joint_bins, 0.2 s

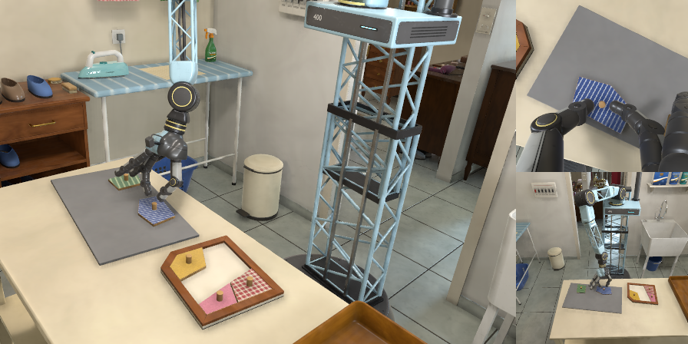R joints 29 77 20 104 13 -18 28, 709 -72 76, 38 11 -92, 36 -93 4, 26, tips 0 -26 176, 30 123 159, 0 23 178, -30 125 157. Torso joints 892. Camera 1191 1011 702, -56 -71 -43, -81 59 7

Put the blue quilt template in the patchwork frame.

128 130 128 126 128 128 128 44 128 128 128 128 128 128 128 128 128 128 128 128 128
